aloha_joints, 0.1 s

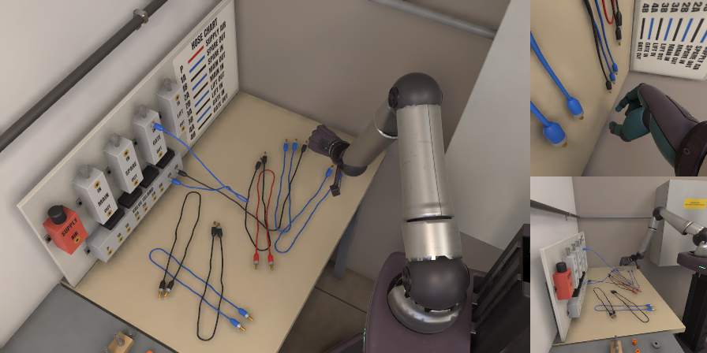R joints 71 64 11 98 -9 -42 -73, 346 -542 50, -11 -78 -62, 99 -14 0, 12, tips 15 28 124, 15 66 125, 7 43 74, -10 40 66, -21 39 60. Torso joints 792. Base. Camera 245 507 1280, 16 -57 -80, -96 -27 0
[1.242, 1.123, 0.187, 1.719, -0.149, -0.725, -1.274, 0.13, 0.015, 0.028, 0.124, 0.015, 0.066, 0.125, 0.007, 0.043, 0.074, -0.010, 0.040, 0.066, -0.021, 0.039, 0.060, 0.792, 0.000, 0.000, 0.000]

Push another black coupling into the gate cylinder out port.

[1.178, 1.176, 0.212, 1.638, -0.127, -0.692, -1.309, 0.13, 0.015, 0.028, 0.124, 0.015, 0.066, 0.125, 0.007, 0.043, 0.074, -0.010, 0.040, 0.065, -0.020, 0.039, 0.059, 0.792, 0.000, 0.000, 0.000]
